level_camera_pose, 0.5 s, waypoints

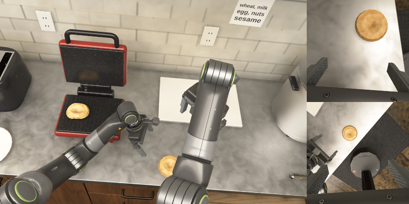R 183 671 411, 0 100 0, 67 0 -74, 110. L 50 1018 519, 38 92 -7, -24 2 -97, 110. Camera 1137, 6 81 58, 100 -8 0
R546668353500600500567500426110 L512755380538592493476502403110

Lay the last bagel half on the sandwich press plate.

L536763367534594490470501405110
